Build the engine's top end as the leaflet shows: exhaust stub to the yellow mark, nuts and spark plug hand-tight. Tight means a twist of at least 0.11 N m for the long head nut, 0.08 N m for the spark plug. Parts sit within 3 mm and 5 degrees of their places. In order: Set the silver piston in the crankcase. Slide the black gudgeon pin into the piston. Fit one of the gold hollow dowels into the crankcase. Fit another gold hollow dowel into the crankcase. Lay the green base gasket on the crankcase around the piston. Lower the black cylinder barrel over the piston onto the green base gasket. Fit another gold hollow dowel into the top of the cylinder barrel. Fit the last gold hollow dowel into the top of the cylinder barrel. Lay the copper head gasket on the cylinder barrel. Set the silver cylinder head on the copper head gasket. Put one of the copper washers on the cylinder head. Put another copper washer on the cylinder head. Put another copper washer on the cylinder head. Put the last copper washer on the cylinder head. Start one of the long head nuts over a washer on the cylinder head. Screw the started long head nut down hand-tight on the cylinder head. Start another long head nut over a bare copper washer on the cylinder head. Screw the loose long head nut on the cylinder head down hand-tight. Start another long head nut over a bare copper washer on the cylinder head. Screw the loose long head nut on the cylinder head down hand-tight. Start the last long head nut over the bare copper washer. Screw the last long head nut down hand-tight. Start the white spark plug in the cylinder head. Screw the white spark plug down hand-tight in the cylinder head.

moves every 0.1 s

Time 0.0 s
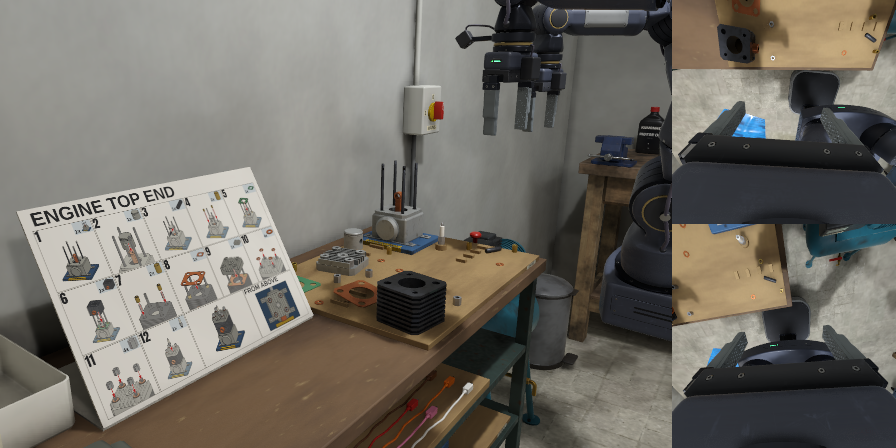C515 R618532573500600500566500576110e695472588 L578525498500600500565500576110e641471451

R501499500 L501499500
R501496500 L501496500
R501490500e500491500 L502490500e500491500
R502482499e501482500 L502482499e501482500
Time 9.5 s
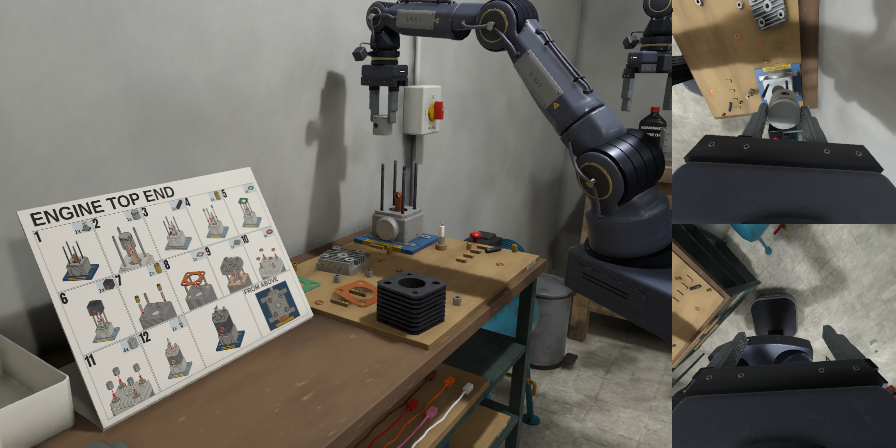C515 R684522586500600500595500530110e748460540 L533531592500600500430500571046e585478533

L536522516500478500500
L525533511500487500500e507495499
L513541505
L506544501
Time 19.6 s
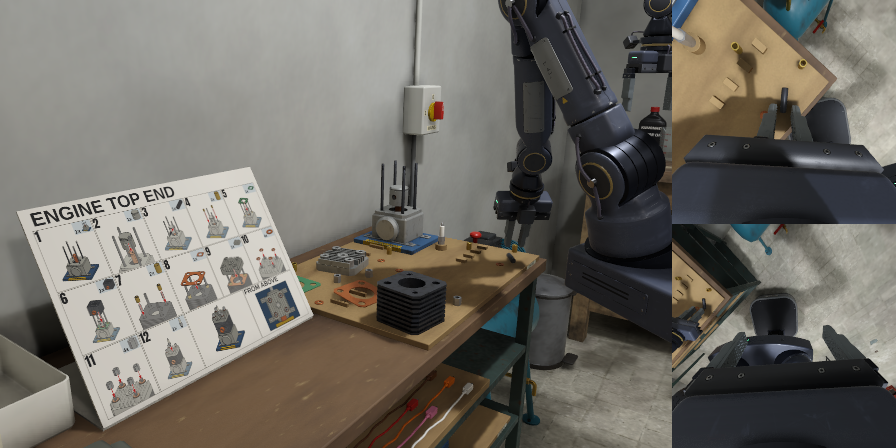C515 R684522586500600500595500530110e748460540 L605596557501594534600500498020e589467514

hold
L501500499500499500538
L500500500498490499500
L500500500496480497500
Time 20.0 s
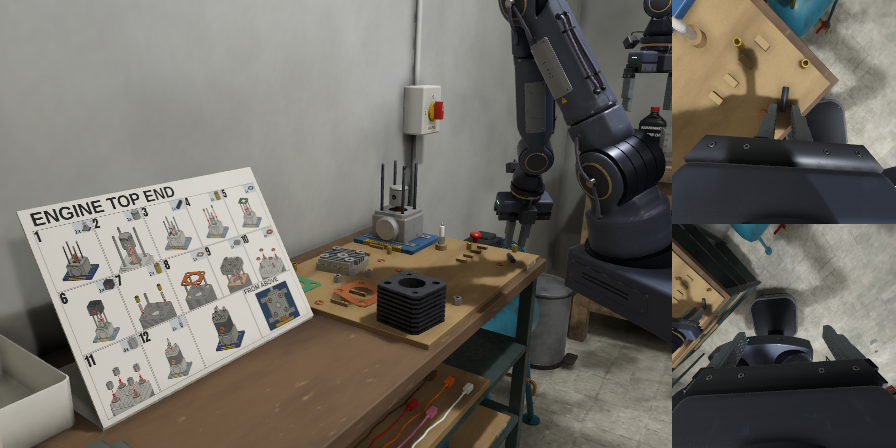C515 R684522586500600500595500530110e748460540 L605596557499595532600499507020e590467515

L500499501494470496500
L499500502494462496500
L499500502494458497500e522497517
L499500501495456498500
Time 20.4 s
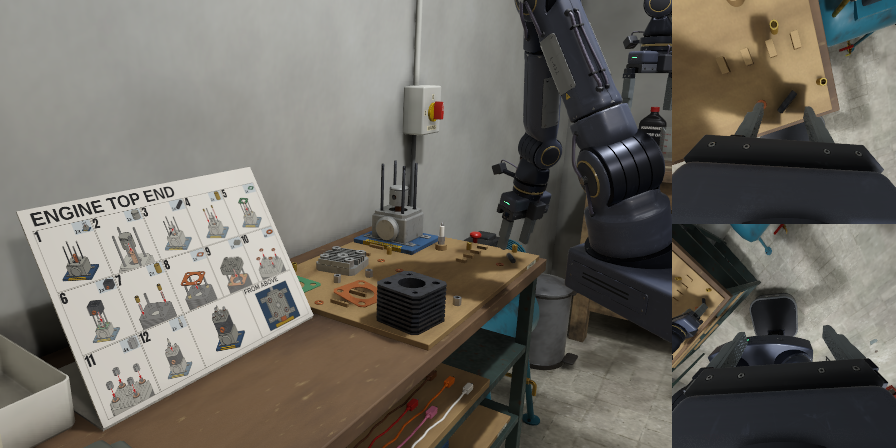C515 R684522586500600500595500530110e748460540 L604596558489597521581496558058e598466521

L499499501496457500500
L499500501497457501500
L499500502499456502500
L500499502500458503500
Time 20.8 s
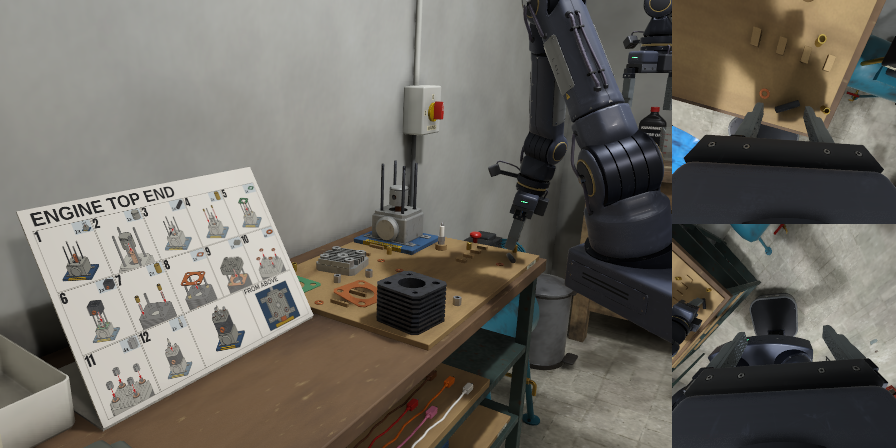C515 R684522586500600500595500530110e748460540 L604596559479597508533500594058e603466528

L500499501500466503500
L500499500500475503500
L499499499501486502500
hold
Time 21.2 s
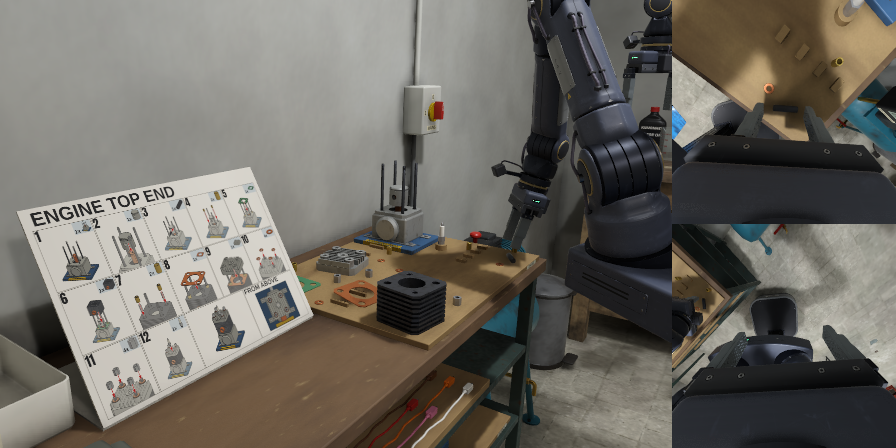C515 R685522586500600500595500530110e748460540 L604596560474597501502500600058e607467532

L500500499
hold
L500501500
L501508501
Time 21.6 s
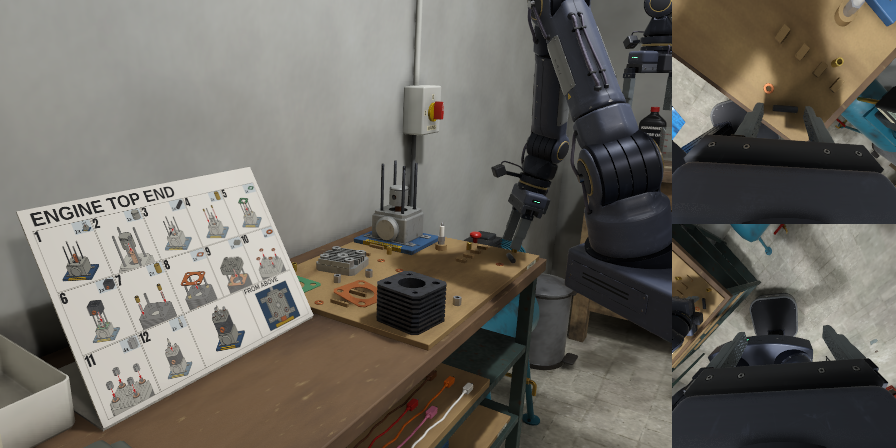C515 R685522586500600500595500530110e748460540 L604597560474597501502500600058e607467532

L502517502
L502522501
L501521500
L500513499
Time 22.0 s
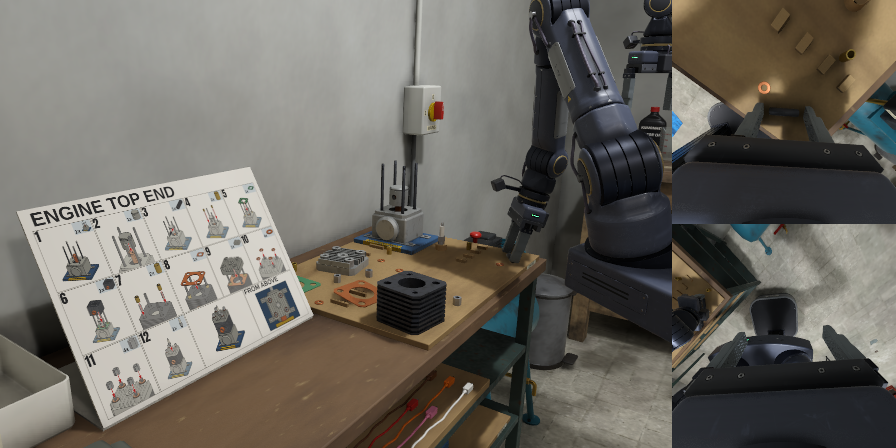C515 R685522586500600500595500530110e748460540 L604605561474597501503500600058e611472542

hold
L500500499500500500500
L500499499500500500473
hold
hold
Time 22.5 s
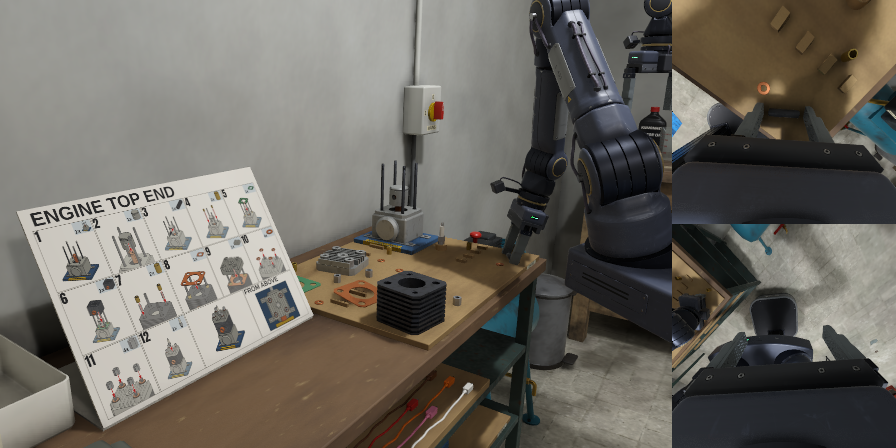C515 R685522586500600500595500530110e748460540 L604605561474597501502500600058e612473543

hold
hold
hold
hold
hold
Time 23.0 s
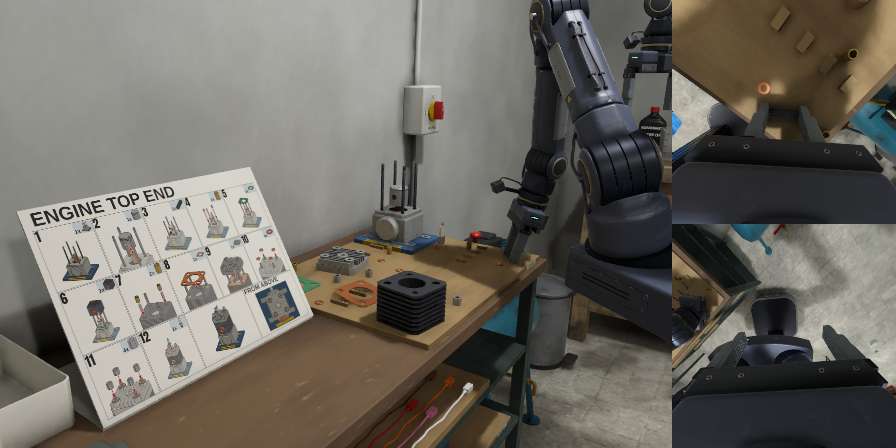C515 R685522586500600500595500530110e748460540 L604605561474597501502500600043e612473543

L498488499
L492477499
L475476497500501500500
L459483495500502500500
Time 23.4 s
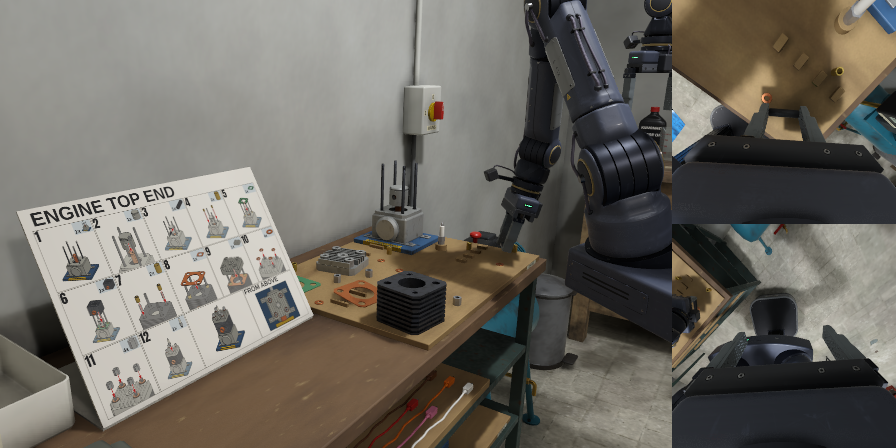C515 R685522586500600500595500530110e748460540 L597598560474597501503500600043e606468534

L449488495500502500500
L447489495500502500500
L445489495500503501500
L446491494500503501500
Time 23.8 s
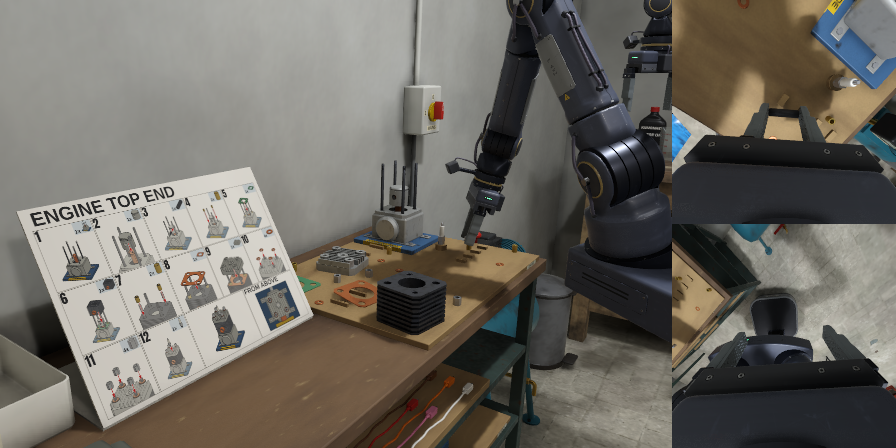C515 R684522586500600500595500530110e748460540 L575594558474597502507500600043e595467522

L447493494500503501500
L449498495
L459513496500502500500
L473528497
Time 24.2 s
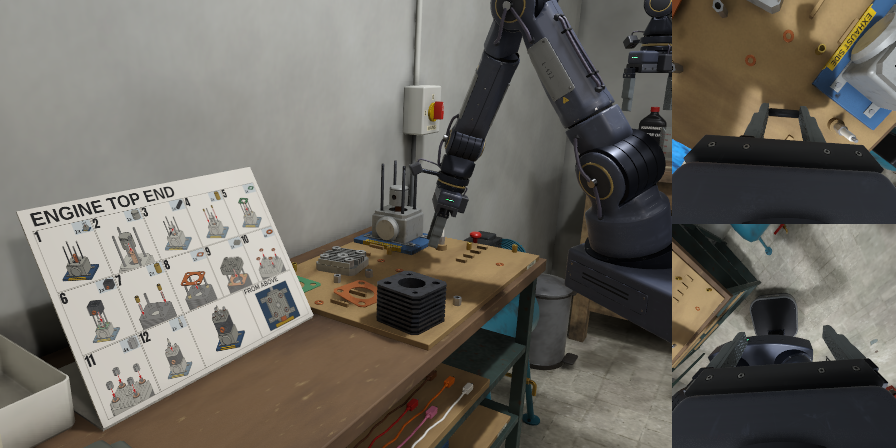C515 R684522586500600500595500530110e748460540 L556596556475597503510500600043e588470519

L487532499e486520527
L496526500e492516524
L501514499
hold
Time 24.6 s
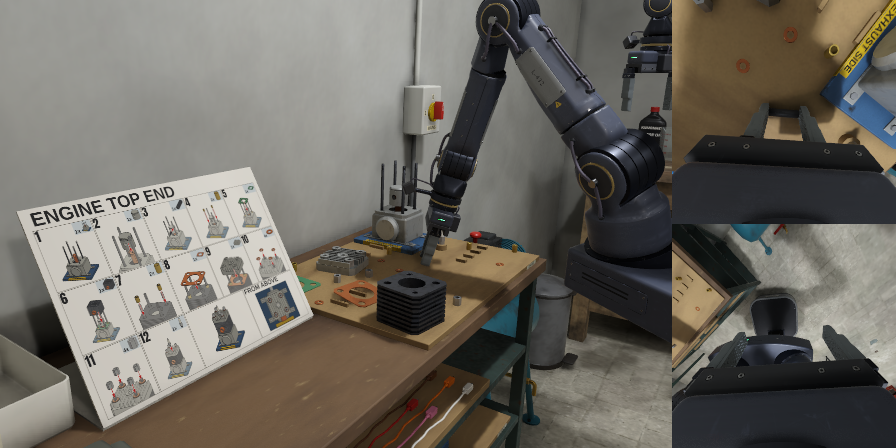C515 R684522586500600500595500530110e748460540 L554605556474597503510500600043e584476528

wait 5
L501499500
hold
hold
hold
L500499500500500500511
hold
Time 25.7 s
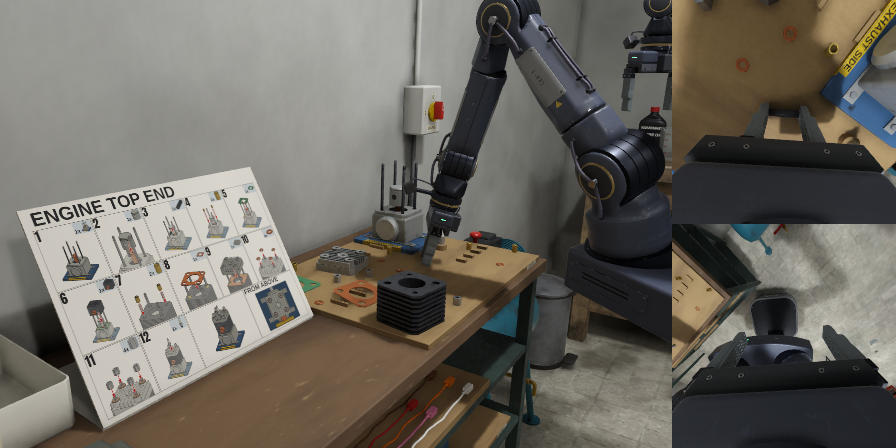C515 R684522586500600500595500530110e748460540 L554605556474597503510500600043e584476528

hold
hold
hold
hold
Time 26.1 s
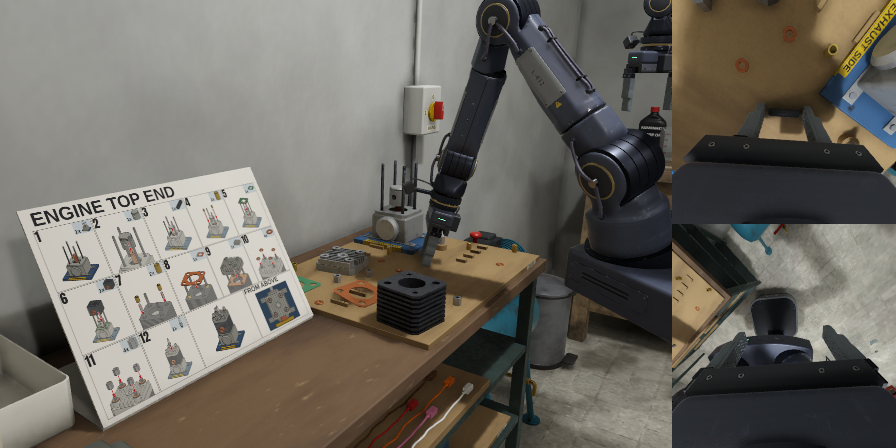C515 R684522586500600500595500530110e748460540 L554605556474597502510500600054e584476528

hold
hold
L501486498
L501474498500503500474
L501474497500515498500
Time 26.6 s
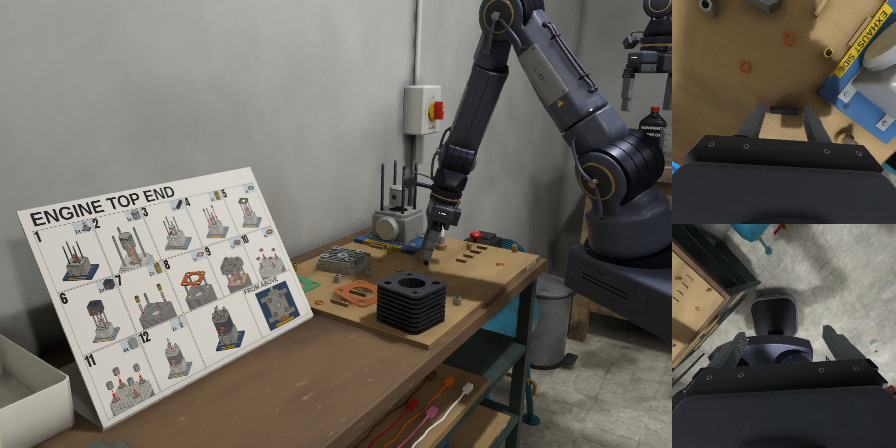C515 R684522586500600500595500530110e748460540 L554600556474597503511500599054e584473523

L501482497499529496500
L501489496499539496500
L501492497500542497500
L502493497502544498500
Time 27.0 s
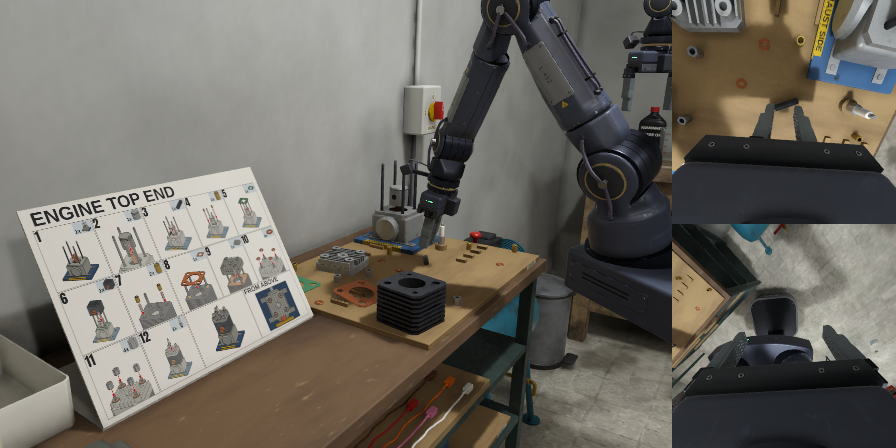C515 R684522586500600500595500530110e748460540 L554595555483598513557499582028e581471508

L501493497503544499500
L502494496505545501500
L501494496506545502500
L501495495507545503500
